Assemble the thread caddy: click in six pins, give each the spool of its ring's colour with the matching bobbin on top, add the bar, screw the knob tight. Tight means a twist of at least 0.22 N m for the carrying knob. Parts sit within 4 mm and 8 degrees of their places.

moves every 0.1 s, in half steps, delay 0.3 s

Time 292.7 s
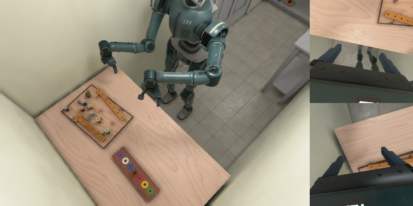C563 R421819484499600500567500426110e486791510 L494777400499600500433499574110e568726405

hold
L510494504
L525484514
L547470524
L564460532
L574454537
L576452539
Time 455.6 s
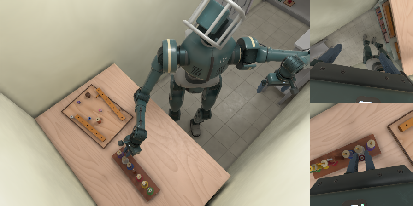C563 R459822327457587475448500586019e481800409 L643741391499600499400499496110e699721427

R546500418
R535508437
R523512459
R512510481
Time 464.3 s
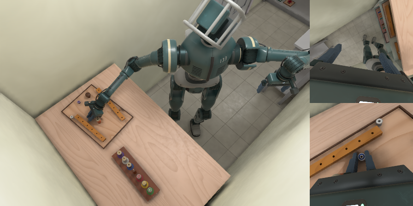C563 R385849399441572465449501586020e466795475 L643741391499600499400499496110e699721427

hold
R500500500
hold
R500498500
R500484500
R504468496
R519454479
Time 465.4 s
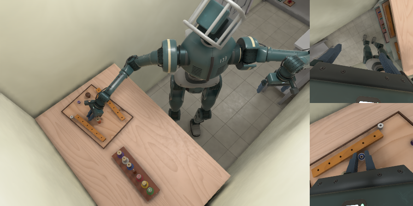C563 R389840395440572464449501586020e466795475 L643741391499600499400499496110e699721427

R571476421500498500500e503520454
R569474422e503518449
R571474424
R571474424
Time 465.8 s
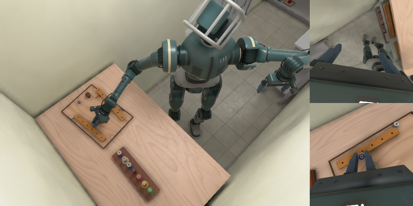C563 R403833379441572464449501586020e467799467 L643741391499600499400499496110e699721427

R569476422
R569476422e507514429
R569476422e514514424
R572476422e517510421
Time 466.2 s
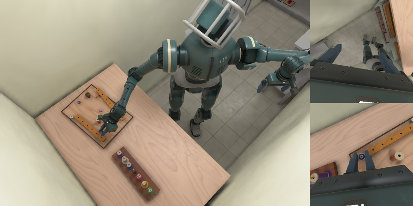C563 R418828363441572464449500586020e467802455 L643741391499600499400499496110e699721427

R569476422e518506420
R569480422e525504418
R571486424e532502419
R572490422e537500420
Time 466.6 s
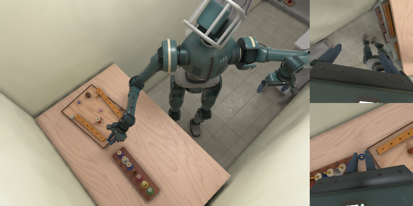C563 R433822346441572464448500586020e470804438 L643741391499600499400499496110e699721427

R572496422500498500500e541498421
R568498424
R563500433
R548500449
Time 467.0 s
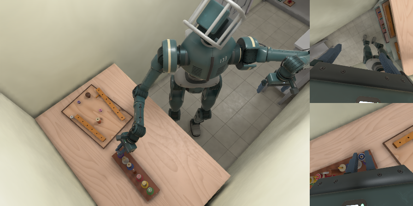C563 R449820329441572464448500585020e478804420 L643741391499600499400499496110e699721427

R531500466
R515500484
hold
hold
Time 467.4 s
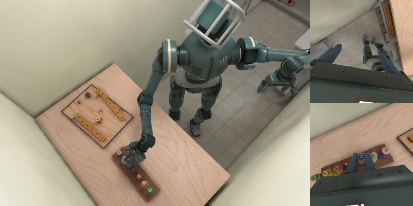C563 R459819318441572464448500585020e484802410 L643741391499600499400499496110e699721427

hold
hold
hold
R499500501
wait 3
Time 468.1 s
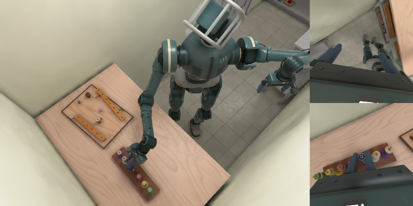C563 R460819317441572463448500585020e485802409 L643741391499600499400499496110e699721427

R499510499
R499518499
R500520500
R501518501
R501522501
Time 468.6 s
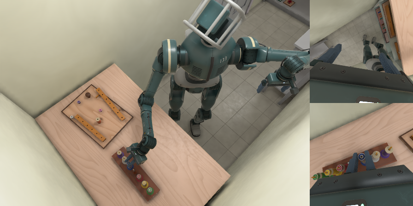C563 R459821317441572463448500585020e485803410 L643741391499600499400499496110e699721427

R500524500
R500524500
R500520500
R500512500
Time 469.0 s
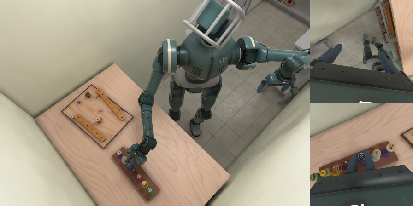C563 R459826317441572463448500585020e485803411 L643741391499600499400499496110e699721427

hold
hold
hold
R500500500500500500510
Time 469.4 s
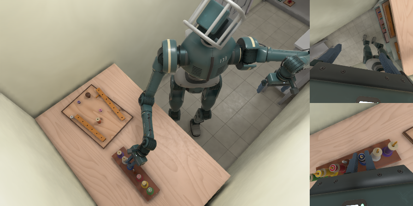C563 R459829318441572463448500585020e485804411 L643741391499600499400499496110e699721427

hold
hold
hold
R507494504
R518482510
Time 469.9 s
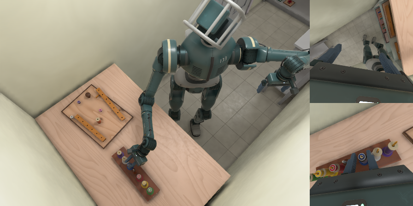C563 R459829318441572463448500585030e485804411 L643741391499600499400499496110e699721427

R521470527
R514460547500502500500e497512527
R485464559499504501500
R445480561499504501500
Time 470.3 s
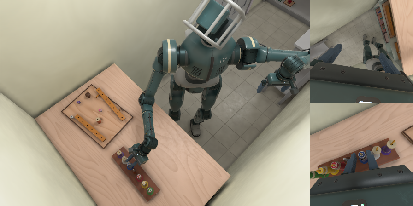C563 R462825320441572463447500585030e485805413 L643741391499600499400499496110e699721427

R416494564500504503508
R406500563500504503500
R409500563497504503500e460496566
R409502563497504503500
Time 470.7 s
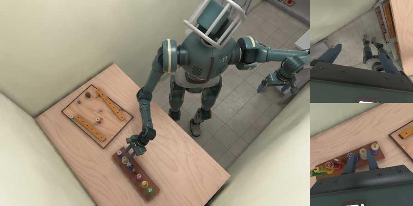C563 R453820333439571464450500586030e479806424 L643741391499600499400499496110e699721427

R409506566500506503500
R409508563500506503500
R409510563500504503500
R409510563499504504500e481488558
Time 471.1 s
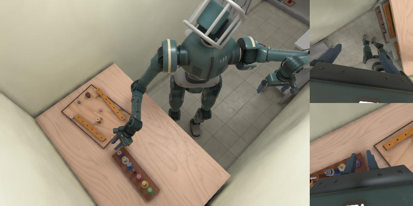C563 R433821347437570466453501588038e470804438 L643741391499600499400499496110e699721427

R411510563497506503500e487490553
R411512563e487486550
R409512563500504503500e486482546
R410512565500504503500e488484540
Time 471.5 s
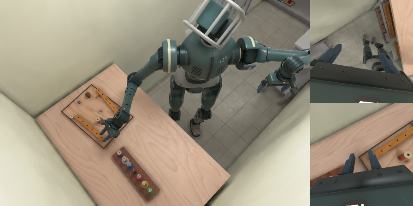C563 R414823360435568467456501590038e465802450 L643741391499600499400499496110e699721427

R410512565499506504500
R410510562
R410510562500504503500
R410510565499506501500
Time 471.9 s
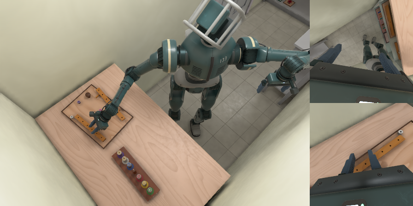C563 R394826374432567469459500591038e462798459 L643741391499600499400499496110e699721427

R410512565497506503500
R411512563499504504500e485480508
R413510562500504503500e483480501
R417510557500504503500
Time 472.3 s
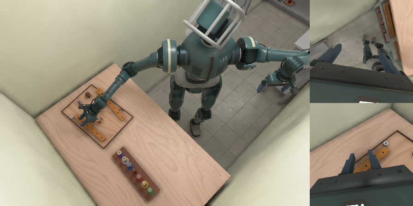C563 R375829388430565471462501592038e459793464 L643741391499600499400499496110e699721427

R432508549500504503500
R451506537
R471504520499502501500
hold
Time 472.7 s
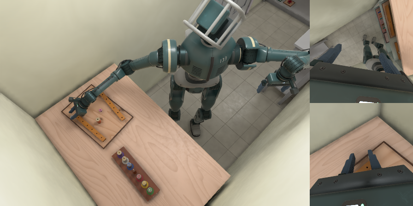C563 R358831400428564472464500593038e454788464 L643741391499600499400499496110e699721427

hold
hold
hold
R500500500
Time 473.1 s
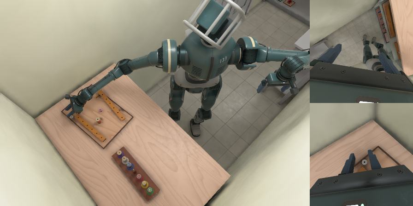C563 R354831403427563473465500594038e453786463 L643741391499600499400499496110e699721427

R500504500
R500518500
R500538500
R501560501
R500568500500500500494
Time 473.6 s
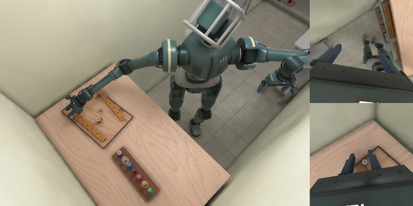C563 R354833402427563473465500594038e453787463 L643741391499600499400499496110e699721427

R500556500
R500534500
R501516501
hold
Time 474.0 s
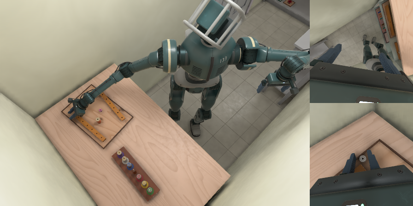C563 R354845402427563473465500594032e454789458 L643741391499600499400499496110e699721427

hold
R500500500500500500484
hold
hold
hold
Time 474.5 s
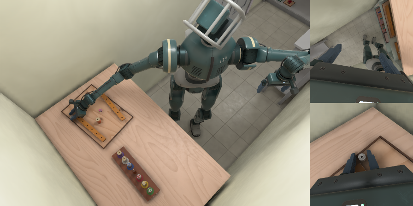C563 R355847403427563473465500594032e454790457 L643741391499600499400499496110e699721427

hold
hold
R500484500e502502504
R503468497
R519452485
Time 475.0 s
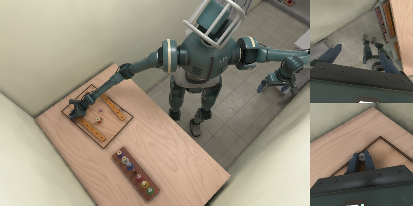C563 R355847402427563473465500594019e454790457 L643741391499600499400499496110e699721427

R541446469
R561454453
R576470442e528530501
R583482434e531534490
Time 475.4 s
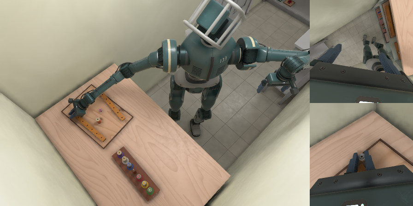C563 R357840400427563473465500594019e456791461 L643741391499600499400499496110e699721427

R584484433e526530486
R584482433e523528480
R583482434e523526475
R583482434e521522470
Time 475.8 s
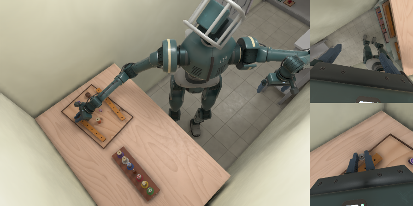C563 R373833388427563473465500594019e462797460 L643741391499600499400499496110e699721427

R584482436e519520466
R583482434500498500500e519518464
R583482434e520518456
R584482433e521516452
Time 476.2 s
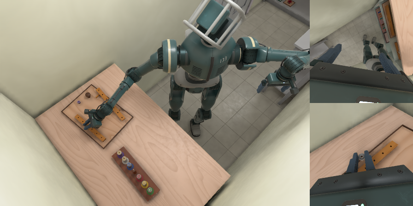C563 R391829374427563473465500594019e466802454 L643741391499600499400499496110e699721427

R584482436e521514449
R583482434e522512445
R583482434e526512440
R583482434e529510437
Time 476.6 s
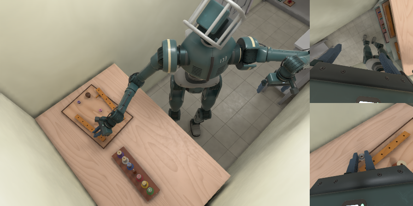C563 R409825359427563472464500593019e471805444 L643741391499600499400499496110e699721427

R586482434e533506436
R584486436e536504436
R584488436e539500435
R580492437e540498437
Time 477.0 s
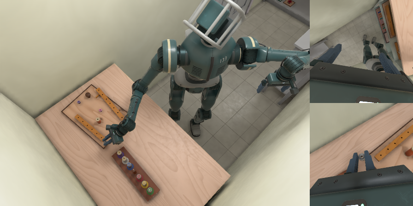C563 R427821346427563472464500593019e477807431 L643741391499600499400499496110e699721427

R573496442500498497500e539496444
R556500456
R537500471
R518500486
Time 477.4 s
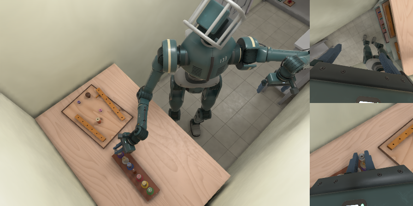C563 R445818332428563472464500593019e485807418 L643741391499600499400499496110e699721427

hold
R500500500
hold
R500502500
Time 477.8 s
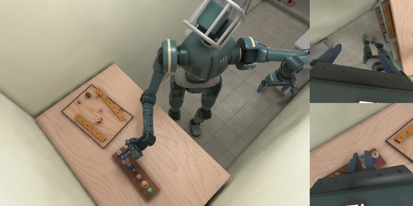C563 R452818327428563471463501593019e488807414 L643741391499600499400499496110e699721427

R500510500
R501518501
R501520501
R500520500
R500520500501500501500
R500522500
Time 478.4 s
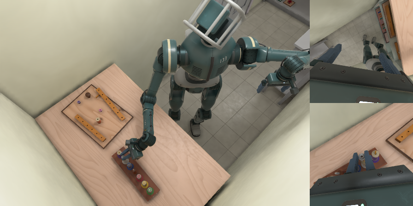C563 R452821327428563471463501593019e489807415 L643741391499600499400499496110e699721427

R500524500
R500522500
R500512500
hold
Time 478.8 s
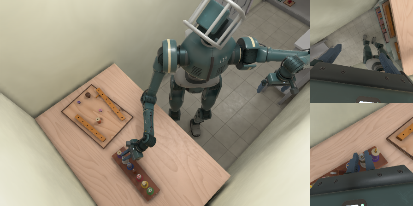C563 R452825327428563471463500593019e489808416 L643741391499600499400499496110e699721427

hold
R500500500500500500511
hold
hold
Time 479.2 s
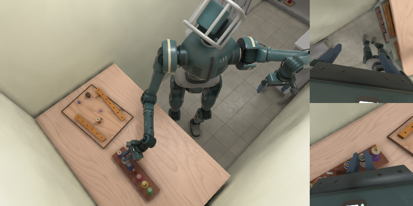C563 R452827327428563471463500593019e489808416 L643741391499600499400499496110e699721427

hold
R501498501
R514488505
R525478514
R523466534499502499500
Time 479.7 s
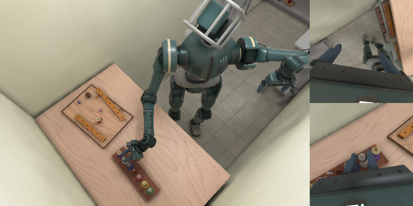C563 R452827327428563471463500593030e489808416 L643741391499600499400499496110e699721427

R509464556500504497508
R473480572503506494500
R438500579504508493500e472508555
R420508581504510493500e469504561
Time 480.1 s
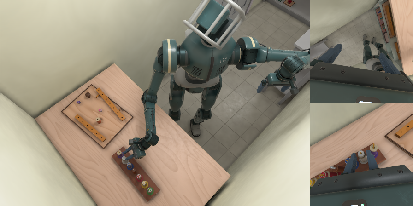C563 R456822332428564471464501593030e489810421 L643741391499600500400499496110e699721427

R418510580502510491500e468500563
R420508581502508491500e468498563
R421508580504508493500
R418510582504510493500
